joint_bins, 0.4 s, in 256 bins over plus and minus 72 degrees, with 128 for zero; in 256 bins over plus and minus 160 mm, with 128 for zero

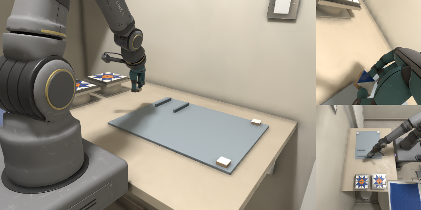R joints -18 13 0 123 21 8 -25, 470 151 77, 0 0 -100, 93 38 0, 12, tips 14 22 91, 14 56 92, 5 37 53. Torso joints 573. Base. Camera -129 -400 346, 74 57 -36, 62 -78 3

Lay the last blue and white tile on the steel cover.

54 135 77 124 74 136 218 0 128 128 128 128 128 128 128 128 128 128 128 128 128
